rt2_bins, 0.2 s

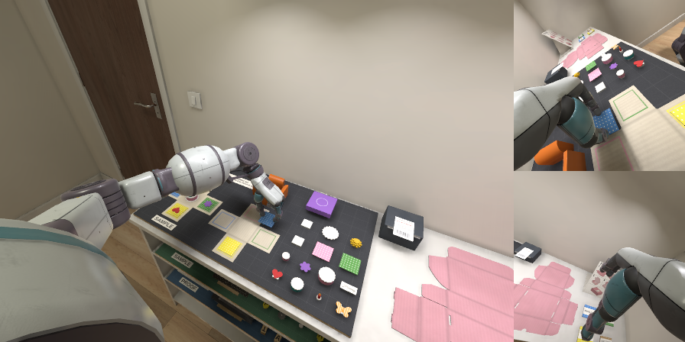R 631 -441 534, 0 0 -100, 100 0 0, 119, tips 21 -14 152, 30 130 154, 6 130 155. L 641 406 53, 0 0 -100, -17 99 0, 20, tips 21 -31 153, 23 -85 155, 9 -56 78. Base. Head 39 37. Camera 141 55 723, 62 51 -60, 63 -77 0

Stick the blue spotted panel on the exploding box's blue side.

0 128 128 128 128 128 128 0 128 128 128 128 128 128 128 128 128 106 159 128 128 128 128 245 128 128 128 128 128 128 128 128 128 128 128 128 128 128
